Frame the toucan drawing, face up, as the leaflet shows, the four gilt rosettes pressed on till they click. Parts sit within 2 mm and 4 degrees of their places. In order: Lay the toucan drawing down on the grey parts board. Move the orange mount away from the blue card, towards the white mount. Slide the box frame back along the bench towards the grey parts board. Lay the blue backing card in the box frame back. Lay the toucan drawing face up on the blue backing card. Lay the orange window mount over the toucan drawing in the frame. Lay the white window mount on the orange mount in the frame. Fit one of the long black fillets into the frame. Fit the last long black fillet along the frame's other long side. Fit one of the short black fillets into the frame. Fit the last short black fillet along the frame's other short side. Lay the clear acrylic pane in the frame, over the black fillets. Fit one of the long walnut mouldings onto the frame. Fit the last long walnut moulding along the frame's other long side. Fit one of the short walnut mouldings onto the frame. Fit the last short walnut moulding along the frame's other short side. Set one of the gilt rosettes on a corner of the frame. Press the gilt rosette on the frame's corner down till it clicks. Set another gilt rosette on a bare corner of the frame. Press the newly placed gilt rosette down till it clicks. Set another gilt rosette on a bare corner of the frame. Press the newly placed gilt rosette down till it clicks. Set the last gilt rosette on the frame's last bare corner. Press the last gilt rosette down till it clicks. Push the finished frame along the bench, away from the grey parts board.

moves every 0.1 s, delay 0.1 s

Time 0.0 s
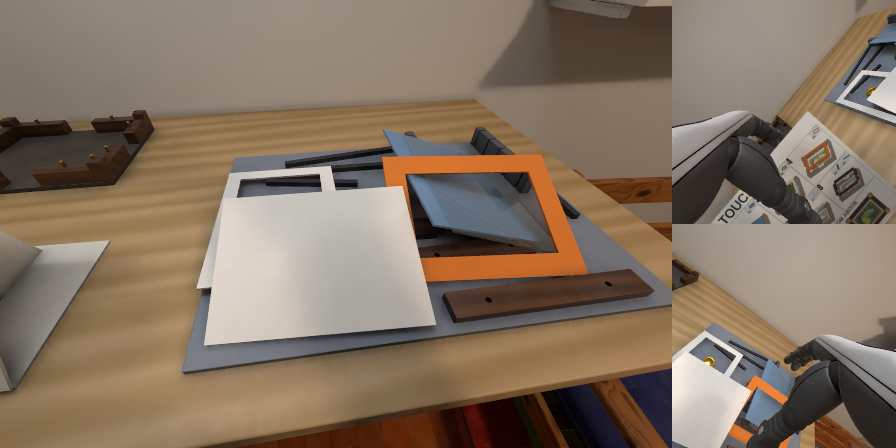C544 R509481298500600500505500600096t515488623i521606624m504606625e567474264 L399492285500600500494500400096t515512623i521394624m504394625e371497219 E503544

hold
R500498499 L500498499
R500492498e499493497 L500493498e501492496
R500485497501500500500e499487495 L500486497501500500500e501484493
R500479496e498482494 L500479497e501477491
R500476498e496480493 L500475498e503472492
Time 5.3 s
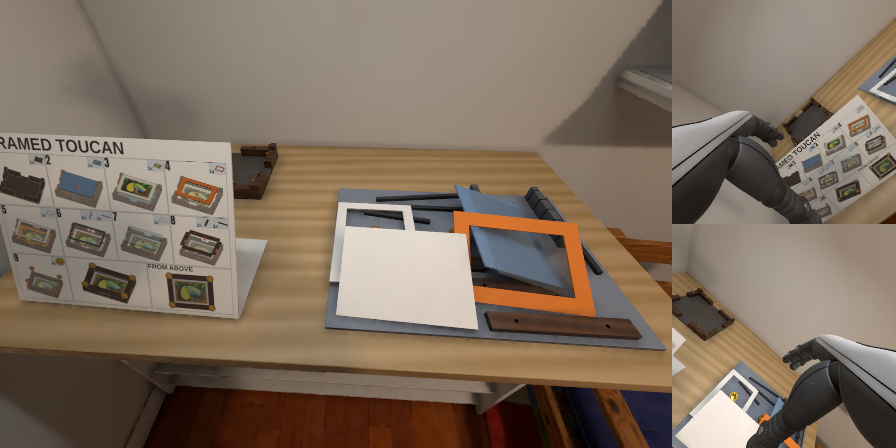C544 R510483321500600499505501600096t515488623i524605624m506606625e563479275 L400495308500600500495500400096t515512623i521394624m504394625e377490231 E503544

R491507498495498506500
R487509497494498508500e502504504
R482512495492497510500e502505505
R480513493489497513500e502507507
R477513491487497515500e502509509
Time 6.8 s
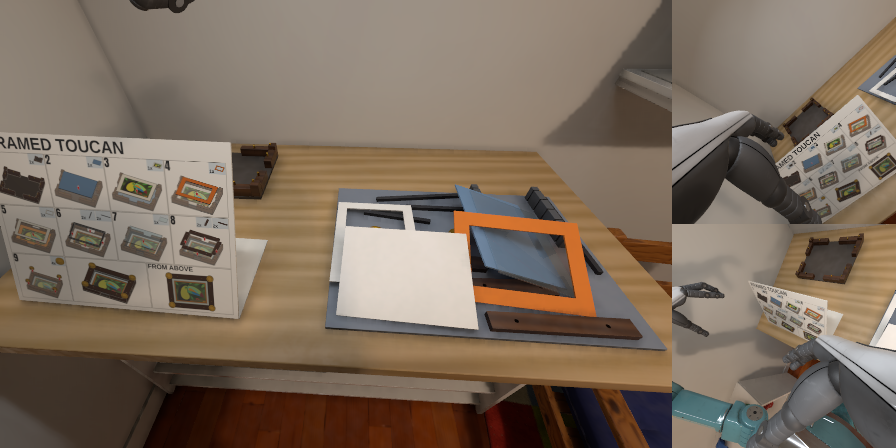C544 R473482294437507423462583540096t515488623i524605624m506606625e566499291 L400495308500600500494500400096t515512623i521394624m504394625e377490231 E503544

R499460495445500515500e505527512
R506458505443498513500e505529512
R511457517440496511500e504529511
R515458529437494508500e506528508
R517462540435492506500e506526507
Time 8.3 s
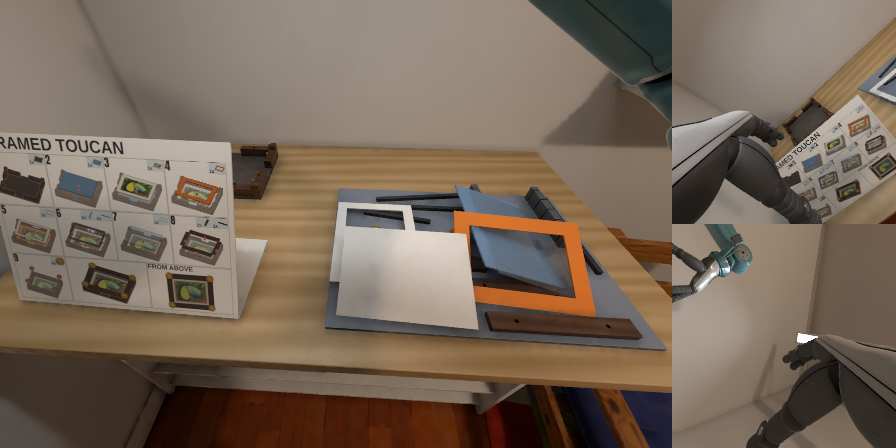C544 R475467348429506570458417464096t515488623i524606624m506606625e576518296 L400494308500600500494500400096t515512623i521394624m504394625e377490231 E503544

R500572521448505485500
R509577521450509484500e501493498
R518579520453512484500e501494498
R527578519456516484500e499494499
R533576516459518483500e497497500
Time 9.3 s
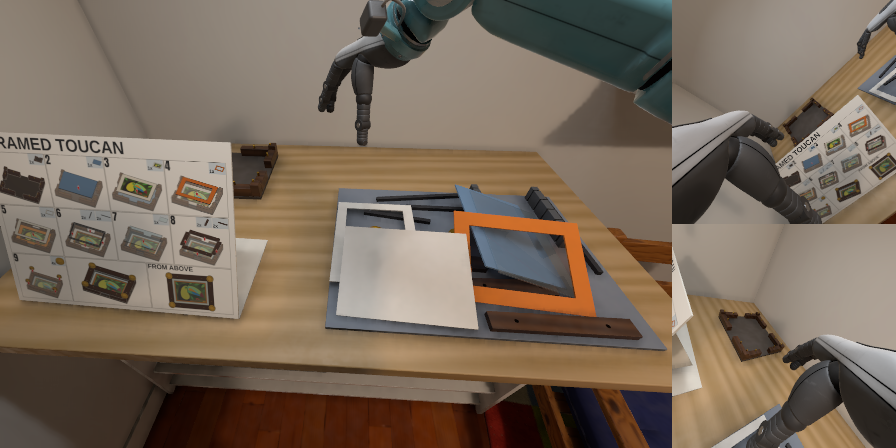C544 R505547361482598488460504592096t515488623i524606624m506606625e575514295 L400494308500600500495500400096t515512623i521394624m504394625e377490231 E503544

R542532494477519487500e495499501
R538526492480518488500
R533519491483516489500
R528514491486514490500
R524510491488512492500
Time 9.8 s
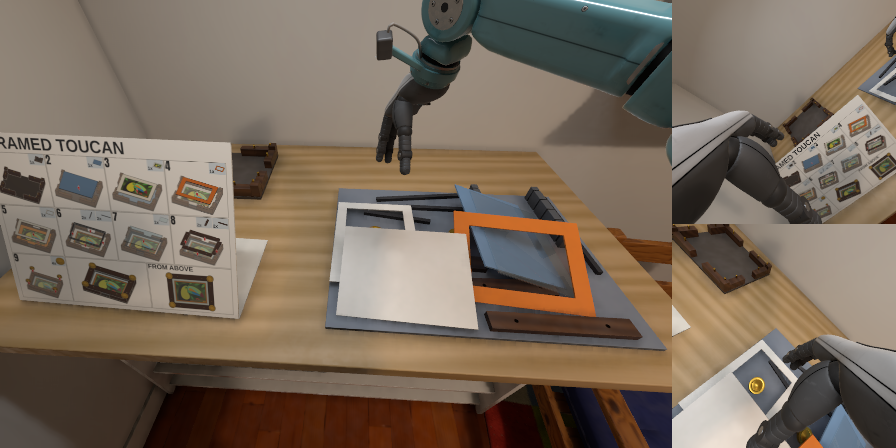C544 R523559356492591460492540591096t515488623i524606624m506606625e574515296 L400495308500600500495500400096t515512623i521394624m504394625e377490231 E503544

R519507492490509494500e497497500
R515505494492507495500
R510503496495505496500
R506502498497503498500
R502501499499501499500
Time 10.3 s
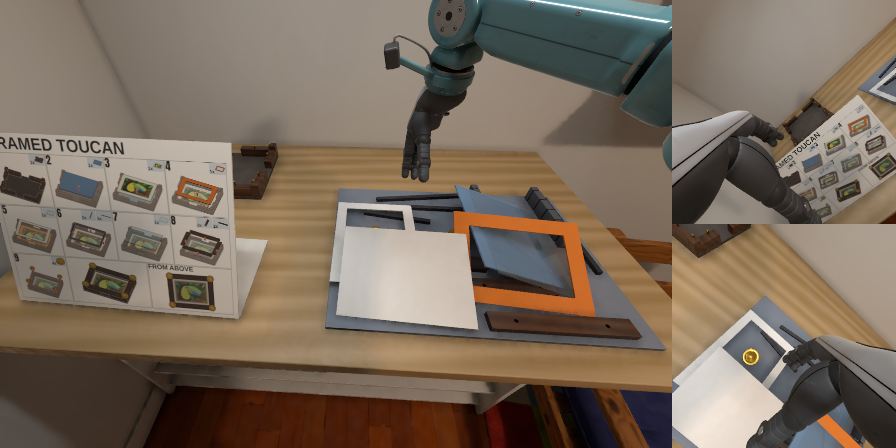C544 R532562352494585448509553585096t515488623i524606624m506606625e573514296 L400495308500600500495500400096t515512623i521394624m504394625e377490231 E503544

hold
hold
R500499500
hold
hold
R500502500t500504501i500492501m500495500
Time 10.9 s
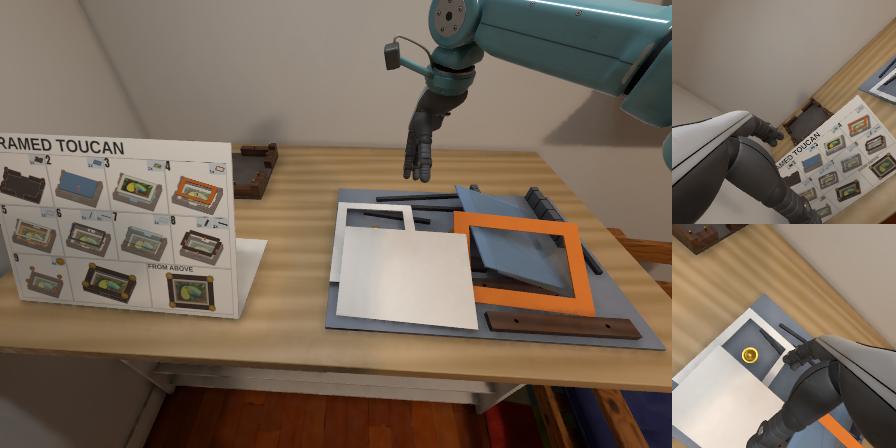C544 R532562352494585447509553584096t515488623i524606624m506606625e573514296 L400495308500600500495500400096t515512623i521394624m504394625e377490231 E503544

R500504500t500510501i500486501m500489500
R500505500t500511501i500486501m500488500
R500505500t500513500i500489500m500488500
R500505500t500512500i500489500m500488500
R500505500t500512500i500489500m500488500
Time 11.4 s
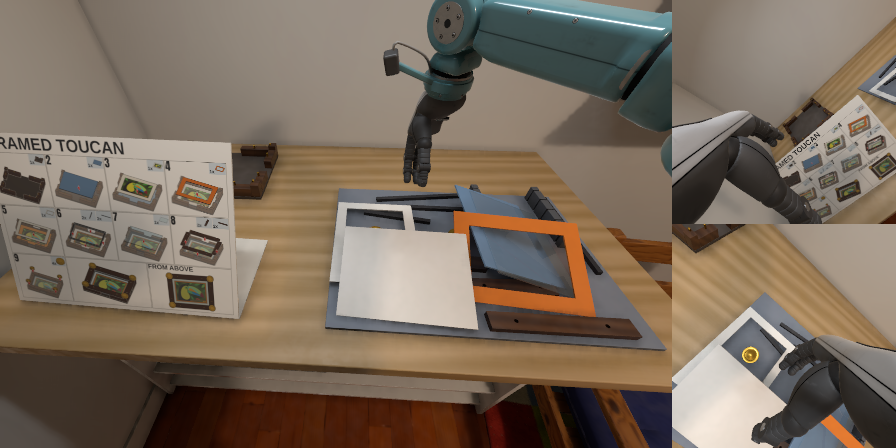C544 R532564352494585447509553584070t515503624i524587626m506590625e573515296 L400495308500600500495500400096t515512623i521394624m504394625e377490231 E503544

R501507500t500513500i500489500m500488500
R501509500t500512500i500488500m501488500
R500511500t500511500i500488500m501488500
R500511500t500510500i500494500m500489500
R500512500t500508500i500496500m500495500
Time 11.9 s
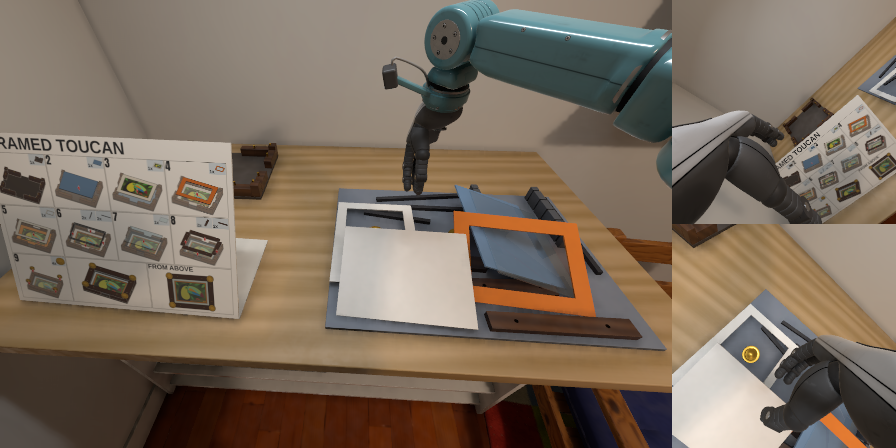C544 R532569352494585447509553584036t515520624i524570626m507572625e574518296 L400495308500600500495500400096t515512623i521394624m504394625e377490231 E503544

R500512500t500503500m500496500
R500512500t500499500m500499500
R500512500t500504499i500496499m500496499
R500512500t500502500i500499500m500499500
R500512500t500505499i500498499m500498499
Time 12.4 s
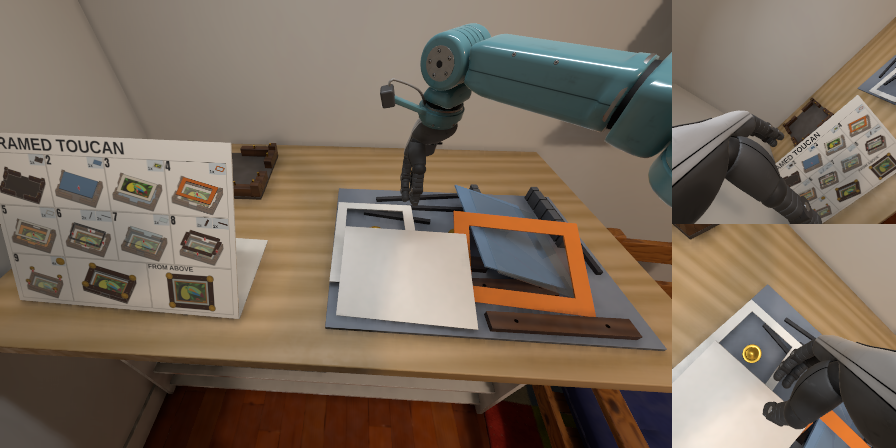C544 R532575352494585447509553584028t515525624i524567625m507568625e575520297 L400495308500600500495500400096t515512623i521394624m504394625e377490231 E503544

R500512500t500500501i500502500m500501500
R500512500t500499500
R500511501
R500510501e499500500
R500507500
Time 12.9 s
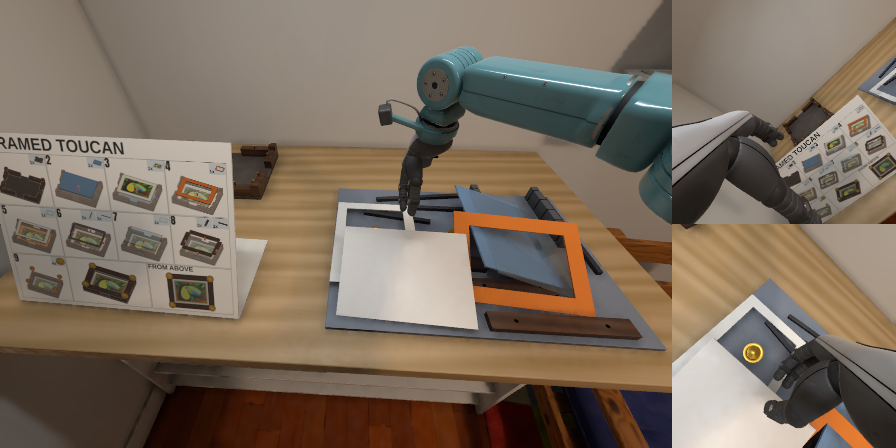C544 R532582352494585447509553584028t515525624i524568625m507568625e575523297 L400495308500600500494500400096t515512623i521394624m504394625e376490231 E503544

R500505500
R500504500
R500504500
R500504500
R500504500
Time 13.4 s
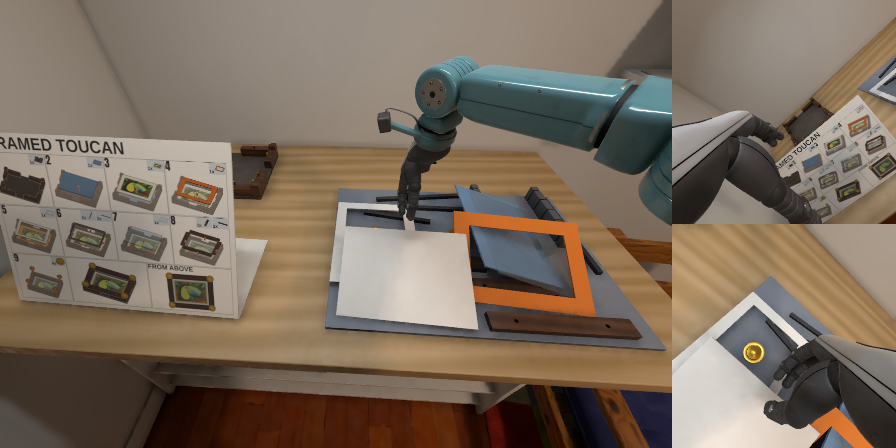C544 R532584352494585447509553584028t515525624i524568625m507568625e576524297 L400495308500600500495500400096t515512623i521394624m504394625e377490231 E503544

hold
R500501500
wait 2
R500508499
R500515498500501500500
R500519497
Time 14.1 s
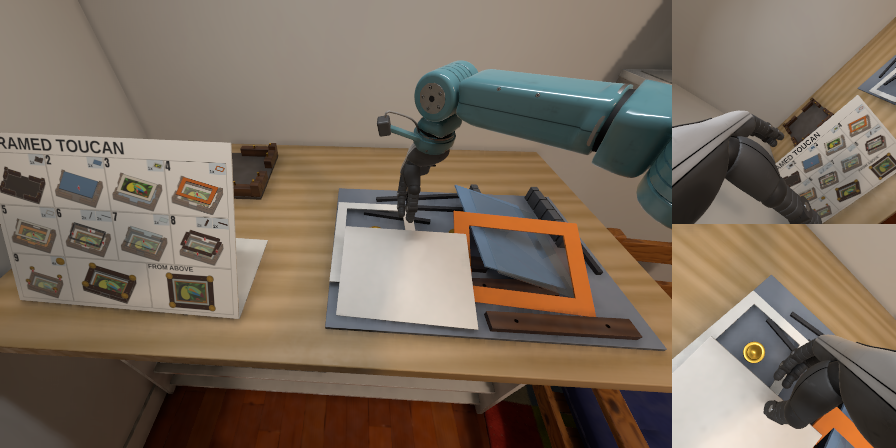C544 R532585352494585447509553584028t515525624i524568625m507568625e576525297 L400495308500600500495500400096t515512623i521394624m504394625e377490231 E503544

R500517497
R499512494
R499508491
R499505490
R499503490
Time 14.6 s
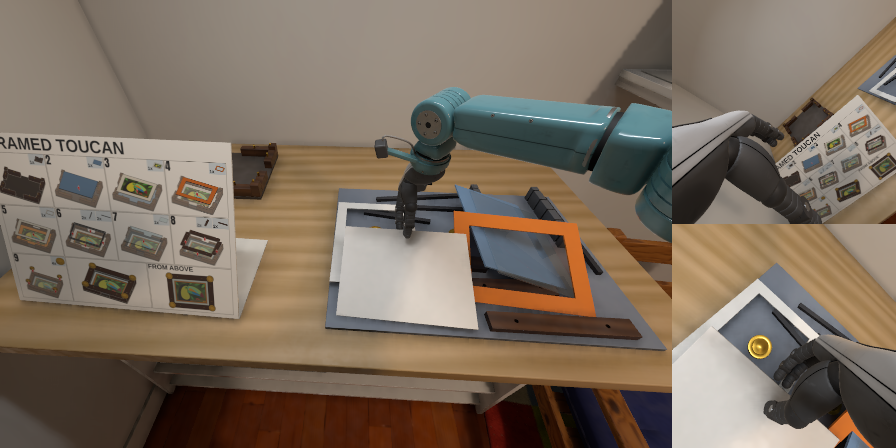C544 R532593349494585447510553584028t515525624i524568625m507568625e579528297 L400495308500600500494500400096t515512623i521394624m504394625e377490231 E503544

R499499492501500500500
R499495495
R499490496502500499500
R499486494504500499500
R499481490506500500500
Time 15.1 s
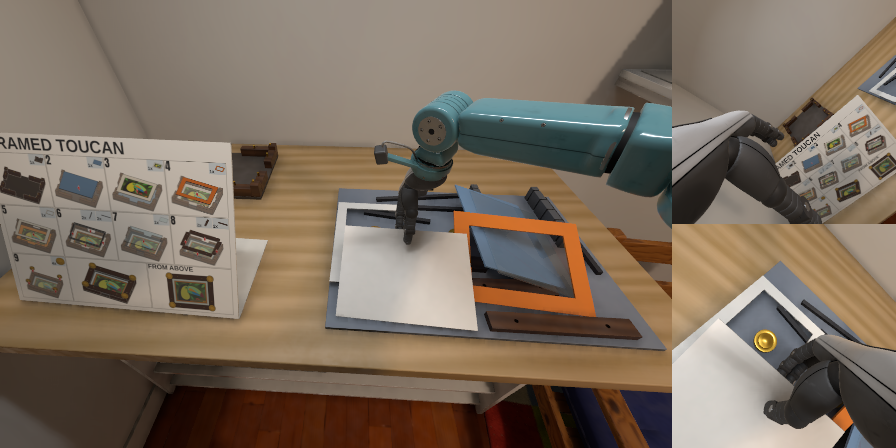C544 R531592345494586449510551585028t515525624i524569625m507568625e581526296 L400495308500600500494500400096t515512623i521394624m504394625e377490231 E503544

R498477486507500500500
R498475482508500499500e515478489
R498474479508500499500
R497475476508500499500
R496477474509500499500
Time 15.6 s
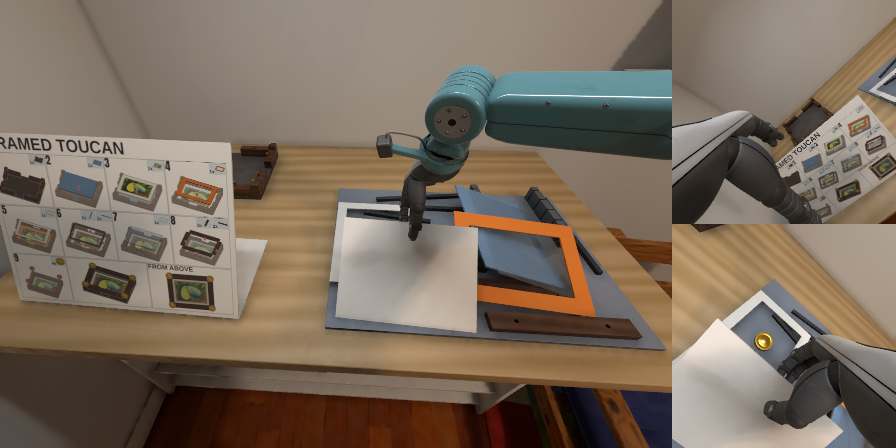C544 R531580338495592461511539591028t515525624i524569625m507568625e589517291 L400495308500600500494500400096t515512623i521394624m504394625e377490231 E503544

R496480472509500499500
R497483470508500499500
R497486471508500499500e508484488
R497489472507500499500
R497492473507500499500
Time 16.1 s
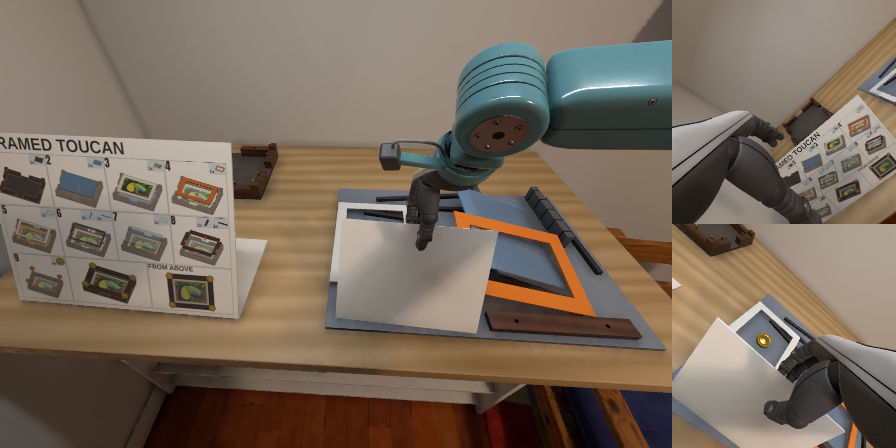C544 R529570324497597477511523597028t515525624i524569625m507568625e596508284 L400495308500600500494500400096t515512623i521394624m504394625e377490231 E503544

R497494474507500499500
R497496477506500499500
R497497482504500499500
R498499490
hold
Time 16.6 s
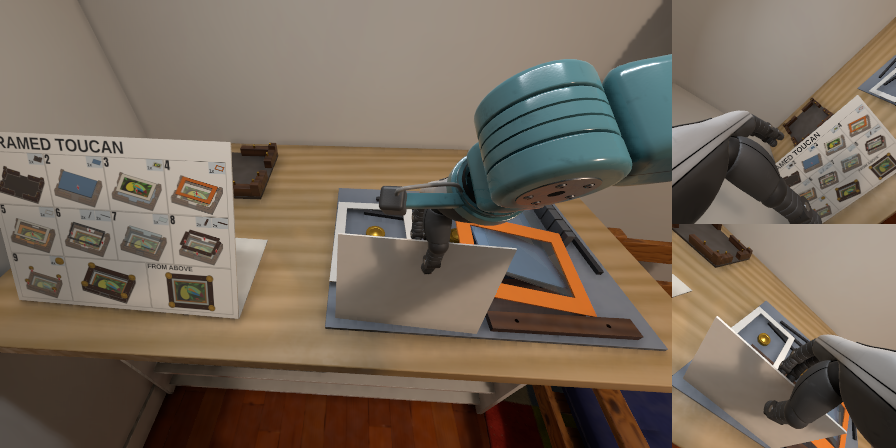C544 R527567311499599490512510599028t515525624i524569625m507568625e597503281 L400494308500600500494500400096t515512623i521394624m504394625e377490231 E503544

R500500500500500500500
hold
hold
Rt500502500i500498500m500498500
Rt500504500i500496500m500496500
Rt500504500i500496500m500496500
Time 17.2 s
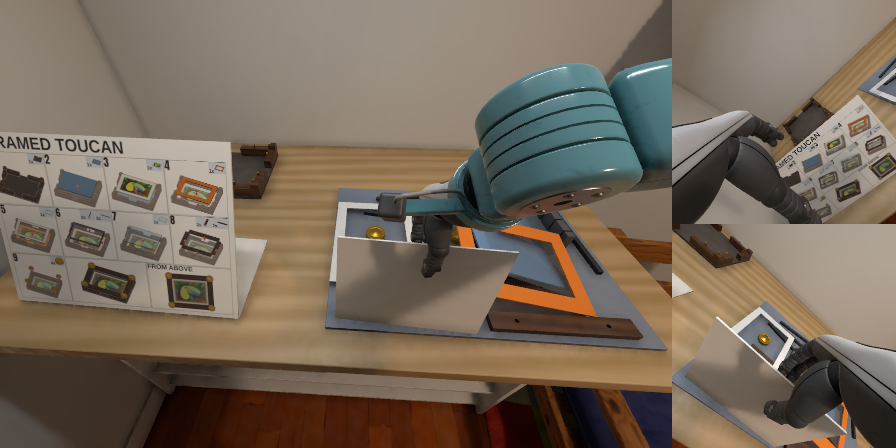C544 R527567311499599490512510599027t515526624i524568625m507568625e597503281 L400494308500600500495500400096t515512623i521394624m504394625e377490231 E503544

Rt500504500i500496500m500495500
Rt500504500i500496500m500495500
Ri500496500m500495500
Rt500503500i500496500m500495500
Rt500503500i500495500m500495500
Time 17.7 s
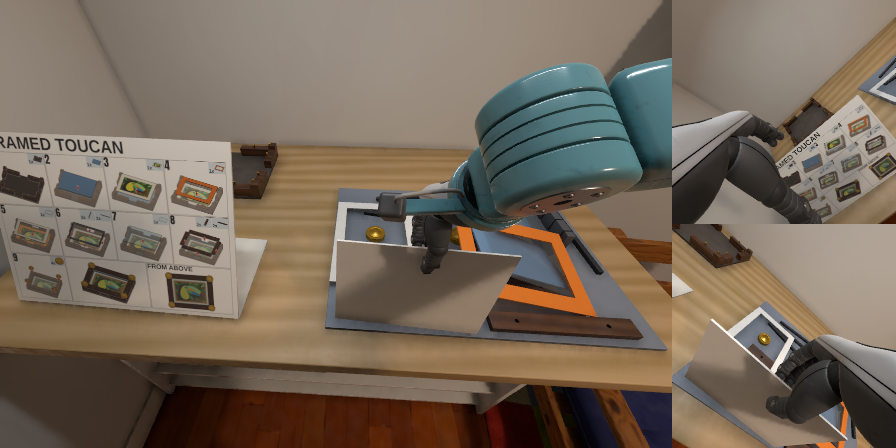C544 R527567311499599490512510599013t515532624i524561625m507560625e597503281 L400494308500600500494500400096t515512623i521394624m504394625e377490231 E503544

Rt500504500i500495500m500495500
Ri500495500m500495500
Rt500504500i500495500m500495500
Rt500504500i500495500m500495500
Rt499504500i500495500
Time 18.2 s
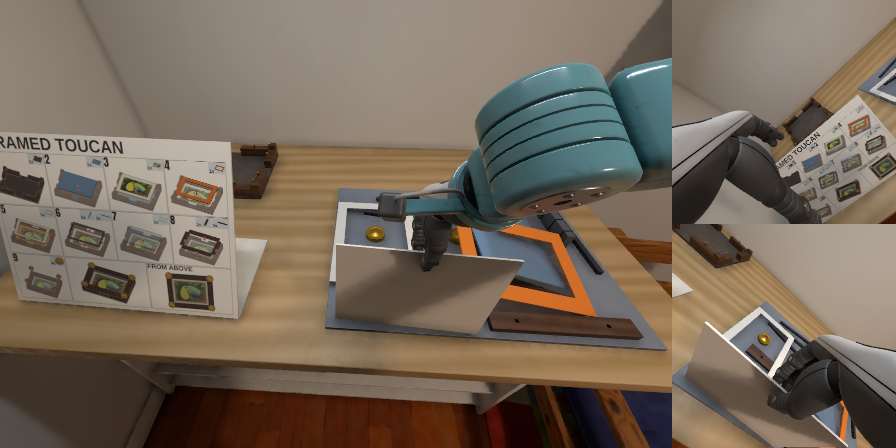C544 R527567311499599490512510599003t516536624i524555625m507553625e597503281 L400494308500600500495500400096t515512623i521394624m504394625e377490231 E503544

Rt500502499i499499499m500498499
Rt501509497i498496498m499496497
Rt502517493i498494496m499492495
Rt502519493i498493497m499491495
R500495500i498492497
